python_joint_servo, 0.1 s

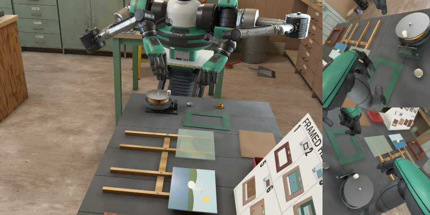R joints 72 34 -54 122 60 -88 31, 438 -5 165, -2 -2 -100, 73 68 -2, 96, tips 15 -12 123, 21 106 124, 4 106 125, -13 107 122, -28 104 102. L joints 117 83 -109 138 73 -55 32, 414 193 116, -1 0 -100, -87 49 1, 20, tips 17 -22 106, 17 -71 108, 7 -44 74, -10 -40 66, -22 -39 59. Torso joints 218. Base. Camera 1649 354 644, -86 -24 -45, -28 96 3
right.servo_j([1.255, 0.596, -0.943, 2.135, 1.055, -1.534, 0.540])
right.gripper.move(0.096)
right.move_thumb(0.015, -0.012, 0.123)
right.move_index(0.021, 0.106, 0.124)
right.move_middle(0.004, 0.106, 0.125)
right.move_ring(-0.013, 0.107, 0.122)
right.move_little(-0.028, 0.104, 0.102)
left.servo_j([2.045, 1.447, -1.905, 2.409, 1.268, -0.961, 0.555])
left.gripper.move(0.020)
left.move_thumb(0.017, -0.022, 0.106)
left.move_index(0.017, -0.071, 0.108)
left.move_middle(0.007, -0.044, 0.074)
left.move_ring(-0.010, -0.040, 0.066)
left.move_little(-0.022, -0.039, 0.059)
torso.move(0.218)
base.move(0.000, 0.000, 0.000)

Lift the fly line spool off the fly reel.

right.servo_j([1.209, 0.613, -0.970, 2.144, 1.010, -1.492, 0.534])
left.gripper.move(0.021)
left.move_little(-0.021, -0.039, 0.059)
